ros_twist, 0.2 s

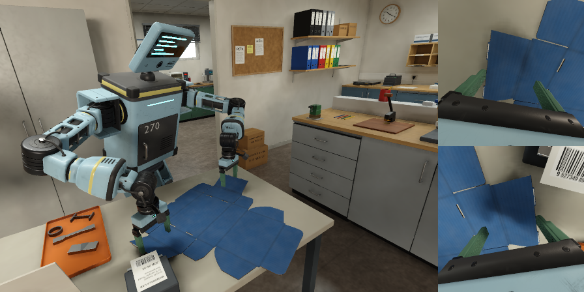R 441 -384 48, 0 2 -100, -2 -100 -2, 102. L 451 91 48, 1 -3 -100, -1 -100 3, 102. Base. Camera 989 -764 607, -53 77 -35, 83 55 -5

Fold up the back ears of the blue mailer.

right_twist: {linear: {x: 0.026, y: 0.104, z: 0.061}, angular: {x: 0.00, y: 0.00, z: 0.00}}
right_gripper: {position: 0.099}
left_twist: {linear: {x: 0.023, y: 0.028, z: 0.060}, angular: {x: 0.00, y: 0.00, z: 0.00}}
left_gripper: {position: 0.099}
cmd_vel: {linear: {x: 0.000, y: 0.000}, angular: {z: 0.00}}
